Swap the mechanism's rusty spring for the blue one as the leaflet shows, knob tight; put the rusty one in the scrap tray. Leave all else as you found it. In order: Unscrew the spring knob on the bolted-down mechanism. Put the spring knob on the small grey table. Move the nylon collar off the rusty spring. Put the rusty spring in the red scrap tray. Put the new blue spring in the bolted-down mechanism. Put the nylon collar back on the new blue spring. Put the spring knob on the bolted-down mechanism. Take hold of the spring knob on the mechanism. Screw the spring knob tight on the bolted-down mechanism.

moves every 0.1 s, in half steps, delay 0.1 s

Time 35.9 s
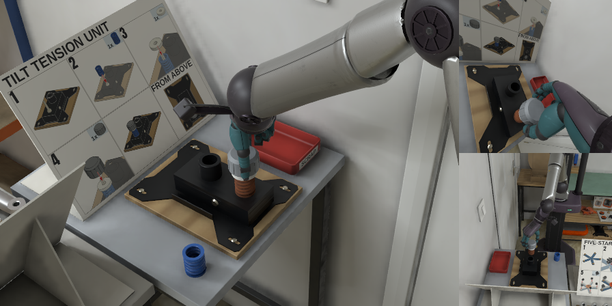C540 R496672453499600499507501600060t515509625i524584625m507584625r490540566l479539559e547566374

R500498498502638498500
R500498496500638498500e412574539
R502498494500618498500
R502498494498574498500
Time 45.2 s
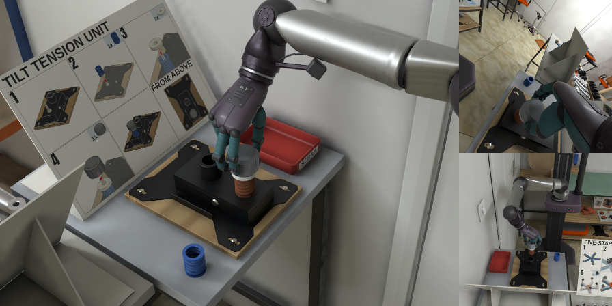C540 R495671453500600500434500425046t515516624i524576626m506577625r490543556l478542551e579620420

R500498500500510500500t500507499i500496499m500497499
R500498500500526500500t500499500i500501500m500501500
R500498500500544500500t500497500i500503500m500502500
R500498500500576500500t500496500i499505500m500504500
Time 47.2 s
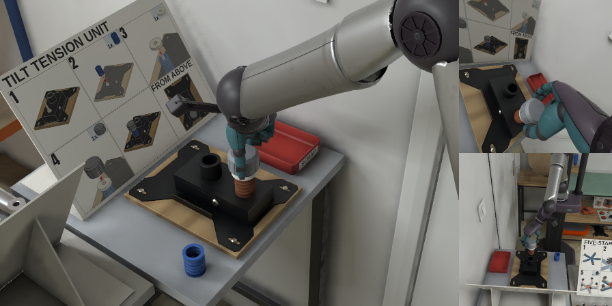C540 R495672453499600500512500599060t515509624i524584625m506585625r490541566l479539560e545567373

hold
hold
R502500500500496500500t500506500i500494500m500494500
R502500500500490500500t500512500i500488500m500488500
R502498500500476500500t500512500m500488500
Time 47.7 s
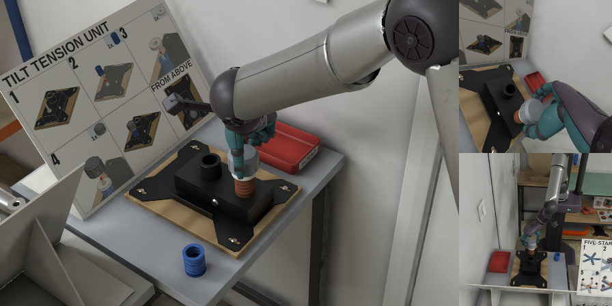C540 R495671453500600500515500599058t515510624i524583625m506584625r490541566l479539560e543567373

R502496500500458500500t500502500i500501500m500501500
R502496500500430500500t500509499i499499500m500500499r500500498l500501498
R502498498500410500500t500517497i499495499m500497498r500500497l501500497
R502498500500402500500t500519497i499492499m500493498
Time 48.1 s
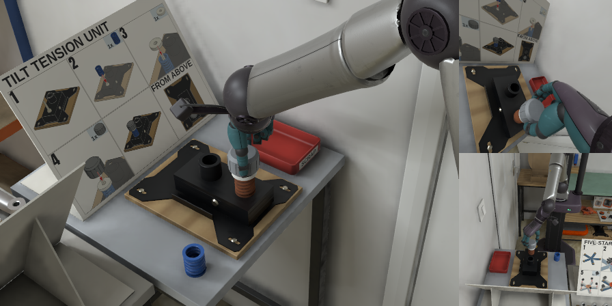C540 R495671453500600500492500600049t516514625i524579626m506579625r490541566l479539559e548566374

R502496500500404500500t500521496i500488498m500489498r500500497l501500497
R502496500500406502500r500500497e654550598
R500496500500406502500i499488498l500500497
R500494500500404502500r500500497l500500498
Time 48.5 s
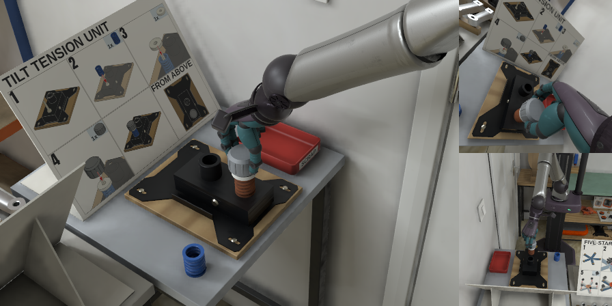C540 R495671453502600500439501579046t515516624i524578625m506578625r490540562l479539556e567568385

R500492500500398502500l500500498
R502490500498392504500r500500497l500501498e616666608
R502490500498390504500e571666594
R502492500498400504500e526640575
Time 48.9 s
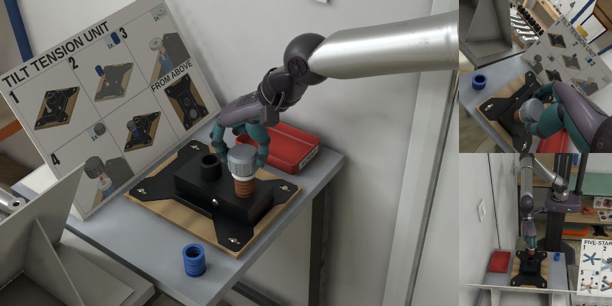C540 R495671453502600501405501531046t515516624i523577625m506577625r491540559l479539553e592589403

R502496498498432502500r499501499l500501499e500588544
hold
hold
Rr500501499l500501499
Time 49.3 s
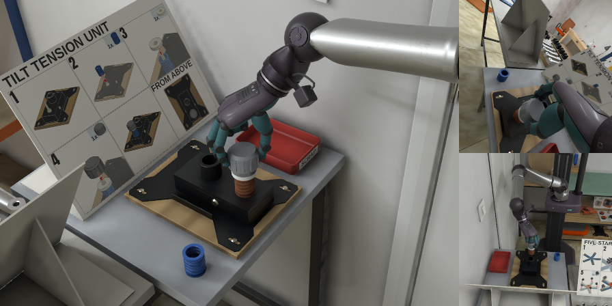C540 R495670453500600500401500486046t515516624i523577625m506577625r490541557l479541552e596607413

hold
hold
Rr500501499
R500498496
R498498496
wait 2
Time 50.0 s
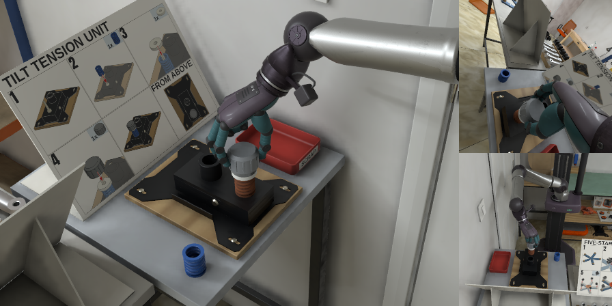C540 R495670453500600500401500485046t515516624i523577625m506577625r490542556l478542551e595608413

R496476494500502500500
R487458491500506500500
R463464480502518500500
R440488469500530500500
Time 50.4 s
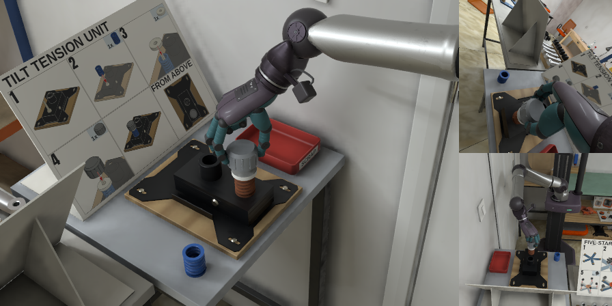C540 R494667453500600500401500486046t515516624i523577625m506577625r490542556l478542551e595606412

R420512458500540500500
R411520455500544502500
R409524453502546502500e419438477
R409526455502546500500
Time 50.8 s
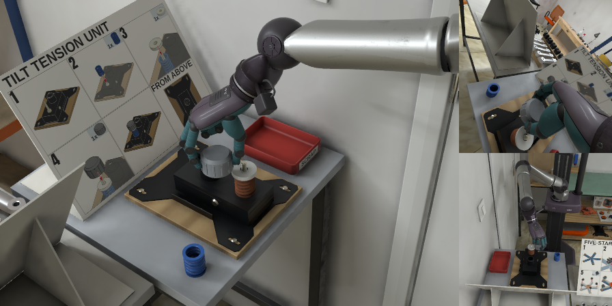C540 R482668447500600499400500507046t515516624i523577625m506577625r490542556l478542551e587597409

R407530455502546500500
R409536455502546502500
R415550457502544502500
R426566462502538502500
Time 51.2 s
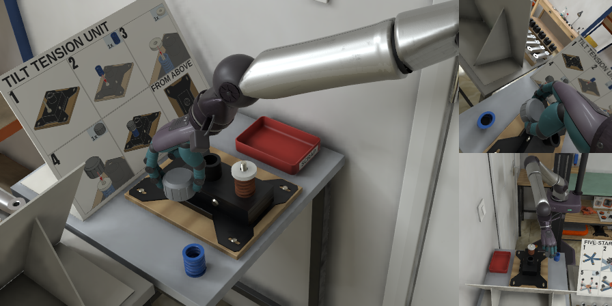C540 R464674438500600500407501538046t515516624i523577625m506577625r490542556l478542551e562583401

R449584475502526502500
R473594485502514502500
R492592494500506500500
R500576498
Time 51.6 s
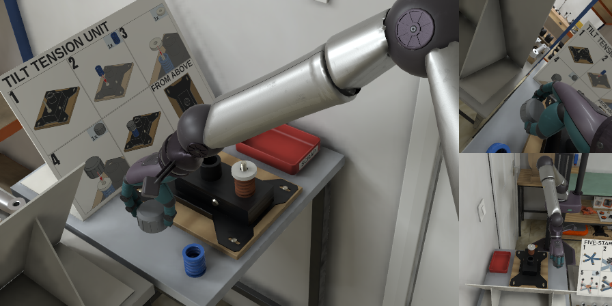C540 R455687434500600500414500551046t515516624i523577625m506577625r490542556l478542551e547583396

R502554500
R502536500
hold
hold
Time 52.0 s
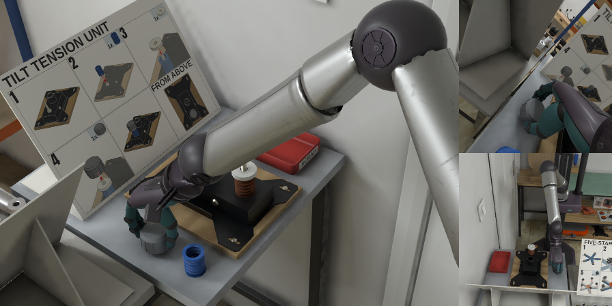C540 R455698434500600500414500551046t515516624i523577625m506577625r490542556l478542551e540587396

R502500500
hold
hold
hold
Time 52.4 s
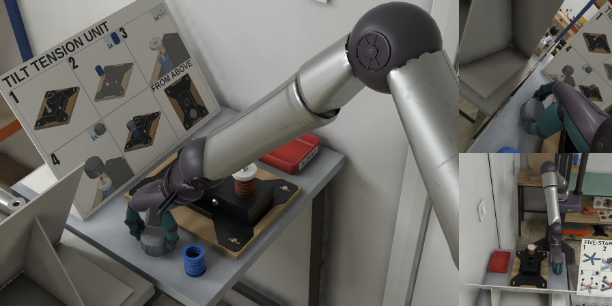C540 R455700434500600500414500551046t515516624i523577625m506577625r490542556l478542551e539587396

hold
R502498500
R504498502
hold
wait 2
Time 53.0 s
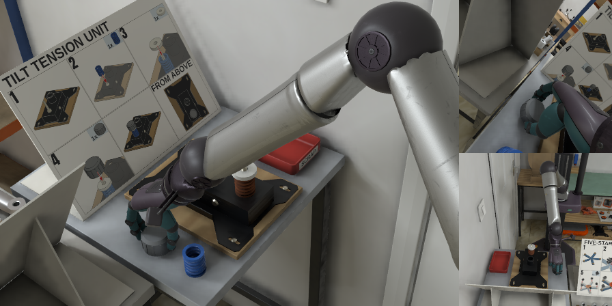C540 R455700435500600500414500551046t515516624i523577625m506577625r490542556l478542551e540587396

R500496498t501516497i499492499m500493498
R500494498t500505500i500497500m500497500
R500492498t500499500i500501500m500501500
R502488500t500497500i500503500m500503500
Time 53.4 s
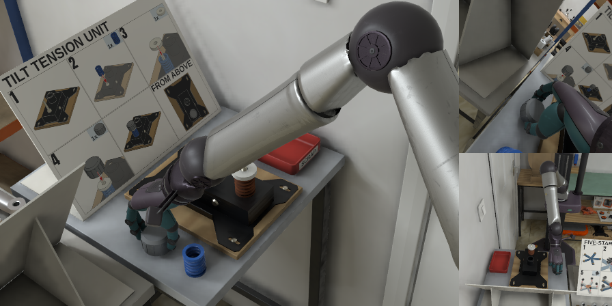C540 R455699434500600500414500551048t515515625i524578625m506578625r490542556l478542551e540587396

R504472500t500496500i500505500m500505500e518492503
R504452500t500484500i500517500m500517500r500500503l500499504e530486502
R504426500i500514500m500514500r500499504l500499503e542476500
R508408502500502500500t500490500r500498507l501498506e550470493
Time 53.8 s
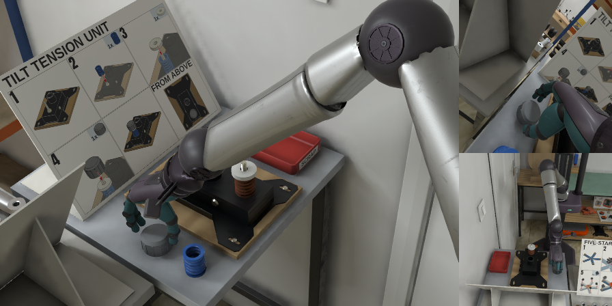C540 R455694435500600500414500551069t515505625i524589626m506589626r490542557l478541552e542586396

R525400511500508500500r500499504l500500503e555460485
R545404520500514500500r500500504l500500503e559456475
R570420530500522500500r500500502l500500502e558452469
R586436537500528500500r500500502
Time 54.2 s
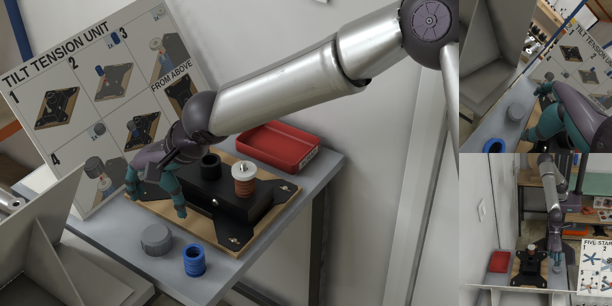C540 R460677437500600500417500556080t515499625i524594625m506594625r490541563l478540557e551579394

R599450545500532500500r500500502
R605458548500534500500r500500502l500500501
R609462550500534500500
R607466548500534500500r500499501
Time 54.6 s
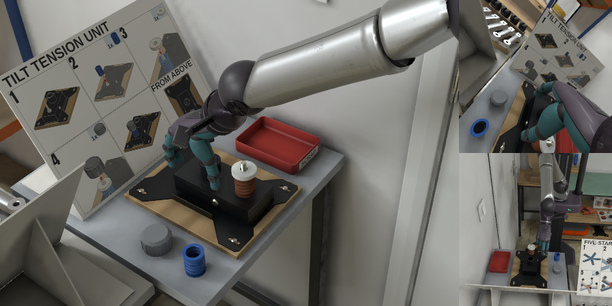C540 R477669445500600500429499571080t515499625i524594625m506594625r490541566l478540558e561571387

R599482545500532500500l501499501
R584502537500528500500
R555524525
R529536510
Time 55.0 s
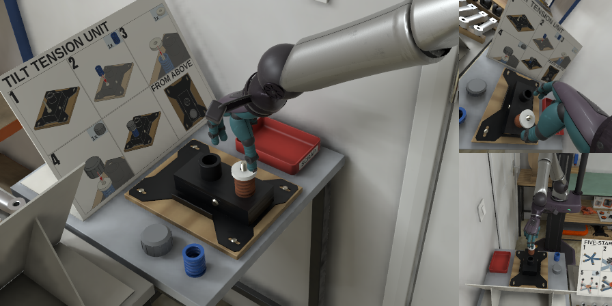C540 R493666452499600500444499583080t515499625i524594625m506594625r490540566l479539560e566566381

R508530502500502498500
hold
hold
R502500498500500500500
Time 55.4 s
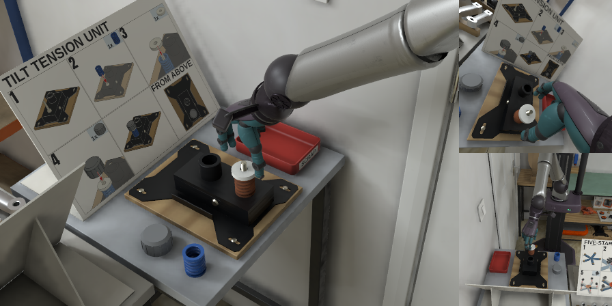C540 R495671453500600500445500584080t515499625i524594625m506594625r490540566l479539560e564567382

hold
R502502500t500504500i500494500m500494500
R500514500t500510500i500488500m500488500
R500530502t500510500i500488500m500488500e489512517
R500538500t500510500i500488500m500488500
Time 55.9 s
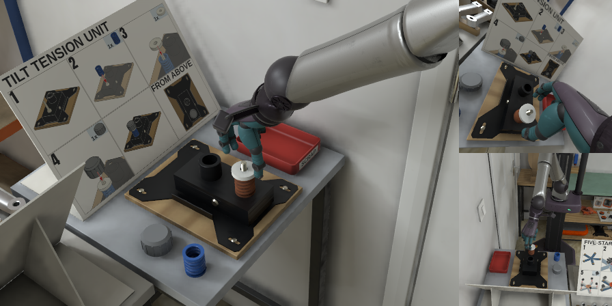C540 R495672453500600500445500584066t515505625i524586625m506586625r490540566l479539560e564567382

R502536500t500509500i500488500m500488500
R502522500t500509500i500488500m500488500
Rt500509500i500489500m500489500
Rt500510500i500495500m500495500
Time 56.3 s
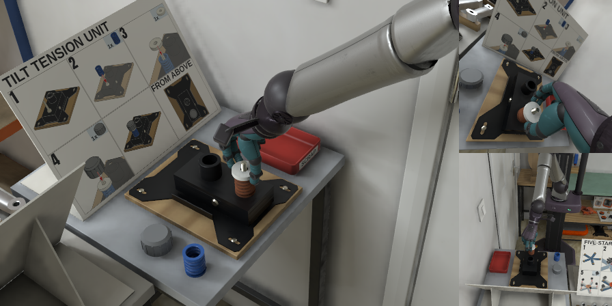C540 R495678453500600500445500584041t515516625i524572626m506572625r490540566l479539560e561569385

Rt500501499i500498499m500499499
Rt501508498i499496498m500497498r500500498l500500499
R502498498t501514497i499492498m500493497r500500497l500500497
R502482498t501517497i499491498m500492497l501500497
R500464498t501518497i499490498m500491498r500500497
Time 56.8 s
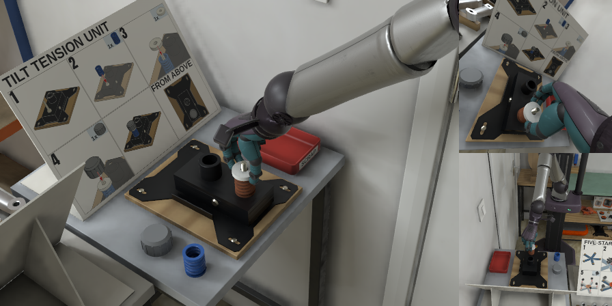C540 R495678453500600500445500584038t515517624i524570625m506570625r490540565l479539558e561569385

R500448500i499489498r500500497l501501497
R494446504
R475458521r500500497
R452476539r500500497l500500498
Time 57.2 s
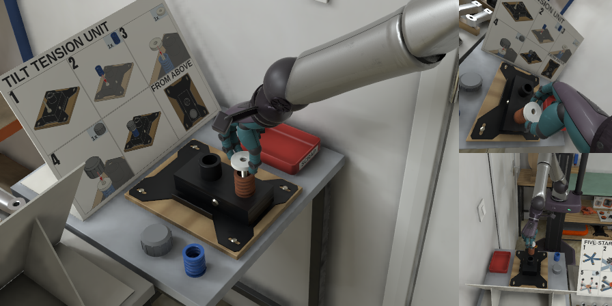C540 R495671454500600500445500584037t515517624i524570625m506569625r490540561l479540555e564567383

R433494552
R429506554
R442524543t502518497r499501498l500501498
R460540530
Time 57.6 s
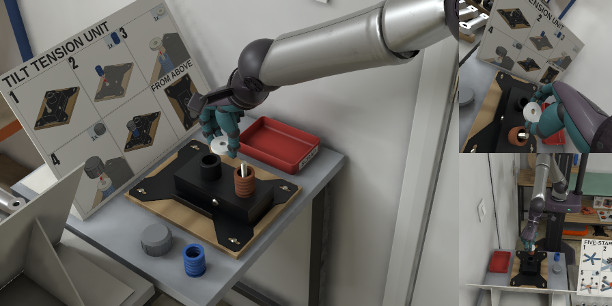C540 R485669462500600500445500584037t515517624i524569625m506569625r491540559l479540553e560573389

R479550515e472534530
R490548507r500501499l500501499
R500540502
R502528500
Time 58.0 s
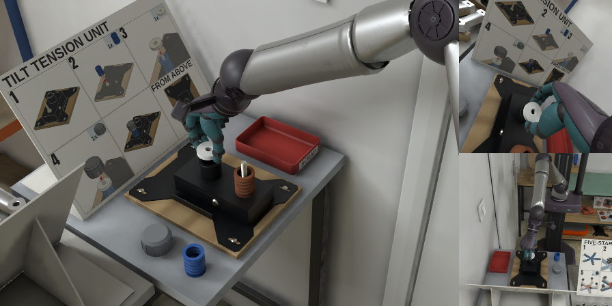C540 R479677466500600500445500584037t515517624i524569625m506569625r490541557l479541551e555579395

Rr500502499
hold
hold
Rt501514498i499493498m500494498
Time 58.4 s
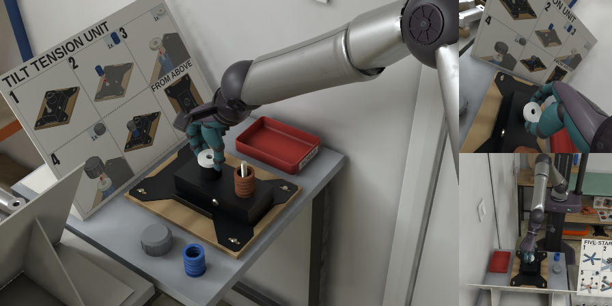C540 R479680466500600500445500584037t515517624i524569625m506569625r490543556l478542551e553580396

R502496498t500505500i500498500m500498500
R502494498t500499500i500501500m500501500r500499500
R502488498t500497500i500503500m500503500
R500472498t500495500i500505500m500505500
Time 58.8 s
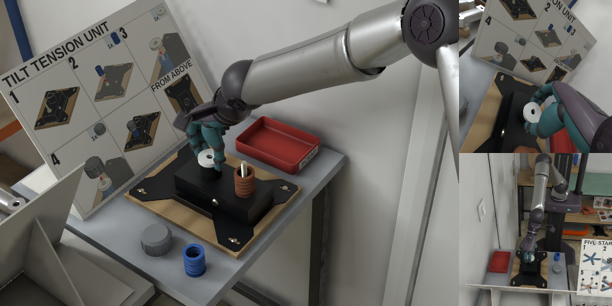C540 R479680466500600500445500584040t515515625i525571626m506570626r490542556l478542551e553580396

R502452498500502502500t500484499i500519499m500520499r500500503l500499503
R510438493498508506500t500487500i499518500m500519500r500499504
R517436489497516514500t500493500m500514500r500499507l501498506
R525452485497524520500m500504500l500499503
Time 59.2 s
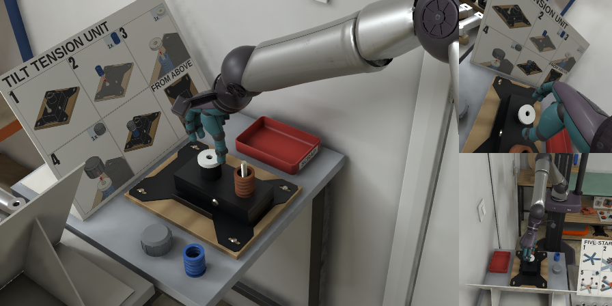C540 R480672465498600500447499585072t515502624i524588625m506589625r490541559l478541553e555577394

R529470482495530524500r500499504
R531484480495532526500t500501500r500500502l500500502
R531492478495534526500r500500502
R531496478495534526500r500500502
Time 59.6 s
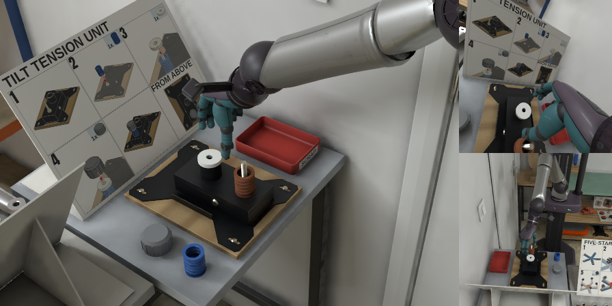C540 R484667463483599499464495593072t515503625i523590626m506590625r490540564l478540557e558571386

R531498478495534526500l500500502
R531498480496534528500
R531500478496532528500
R531500478493532526500
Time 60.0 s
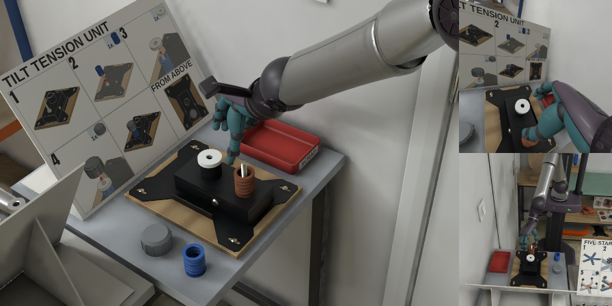C540 R488667459467595502485493599072t515503625i523590626m506590625r490540566l478539559e554566377

R531500478493532526500
R531500478495534526500
R531500478495534526500
R529502478495532526500
